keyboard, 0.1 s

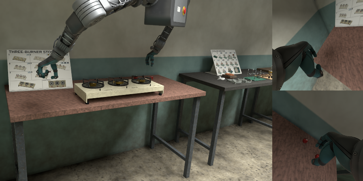R 142 336 2064, -1 100 1, -50 -1 86, 48, tips 15 15 124, 24 78 125, 7 78 125, -10 40 66. L -453 313 1218, 0 100 1, 100 0 -4, 18, tips 17 -24 106, 17 -71 107, 6 -43 74, -10 -40 66. Base. Camera 490, 2 27 96, 100 -6 0

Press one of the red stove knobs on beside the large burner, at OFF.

R> d12 f5 w19 e2
